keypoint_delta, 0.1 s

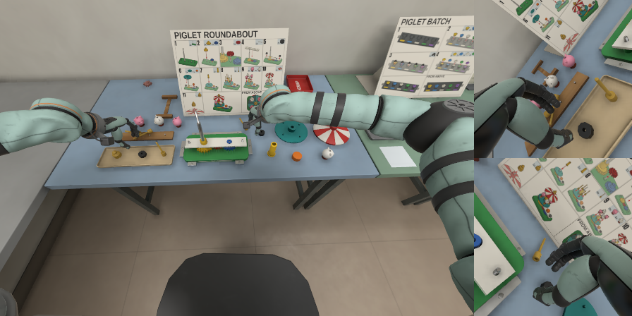R 63 451 422, -1 100 0, -23 0 97, 35, tips 13 16 104, 20 63 105, 6 63 105. L -344 426 346, 0 100 0, -15 0 -99, 35, tips 13 -15 104, 20 -63 105, 5 -64 105. Base. Head 1 46. Camera 518, 0 84 54, 100 0 0

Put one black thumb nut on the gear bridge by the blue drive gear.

R514503511492500497509499508t500500500i500500500m500500500 L500500500499500496500500505t500500500i500500500m500501500 B500500500
